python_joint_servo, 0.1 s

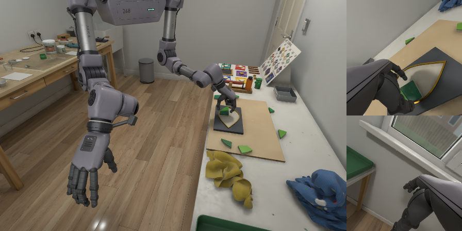R joints 18 10 83 -21 -70 55, 575 -423 173, 14 -1 -99, 61 -79 10, 96, tips 15 -12 123, 26 105 124, 5 106 125, -16 106 122, -40 102 103. L joints -8 -5 97 -32 -68 49, 397 310 56, -8 -1 -100, -70 -71 6, 33, tips 15 -13 124, 23 -79 126, 5 -43 74, -11 -40 66, -27 -37 60. Torso joints 649. Base. Camera 960 -496 620, -66 52 -55, 61 79 2
right.servo_j([0.306, 0.172, 1.446, -0.363, -1.218, 0.963])
right.gripper.move(0.096)
right.move_thumb(0.015, -0.012, 0.123)
right.move_index(0.026, 0.105, 0.124)
right.move_middle(0.005, 0.106, 0.125)
right.move_ring(-0.016, 0.106, 0.122)
right.move_little(-0.040, 0.102, 0.103)
left.servo_j([-0.142, -0.092, 1.686, -0.562, -1.178, 0.862])
left.gripper.move(0.033)
left.move_thumb(0.015, -0.013, 0.124)
left.move_index(0.023, -0.079, 0.126)
left.move_middle(0.005, -0.043, 0.074)
left.move_ring(-0.011, -0.040, 0.066)
left.move_little(-0.027, -0.037, 0.060)
torso.move(0.649)
base.move(0.000, 0.000, 0.000)

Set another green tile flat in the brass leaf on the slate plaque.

right.servo_j([0.307, 0.172, 1.445, -0.363, -1.218, 0.963])
left.servo_j([-0.114, -0.110, 1.700, -0.548, -1.179, 0.772])
left.move_index(0.023, -0.080, 0.126)
left.move_middle(0.005, -0.044, 0.074)
left.move_little(-0.027, -0.037, 0.059)
